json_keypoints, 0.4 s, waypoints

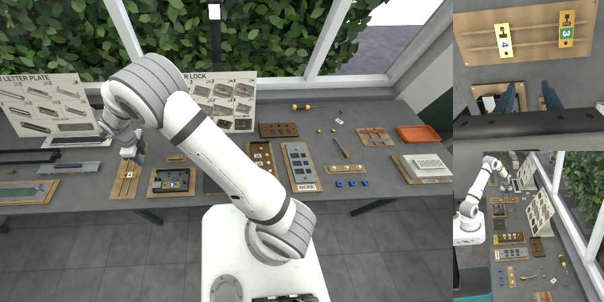R 404 486 87, -1 1 -100, 100 -2 -1, 45. Base. Camera -7 146 742, 54 -4 -84, -7 -100 0
{"arm": {"points": [404.9, 485.8, 207.2, 371.4, 487.1, 87.4, 436.7, 485.7, 87.0]}, "base": [0.0, 0.0, 0.000]}

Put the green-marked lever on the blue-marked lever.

{"arm": {"points": [486.7, 571.7, 198.3, 453.7, 573.8, 78.4, 518.9, 572.4, 78.2]}, "base": [0.1, 0.0, 0.000]}
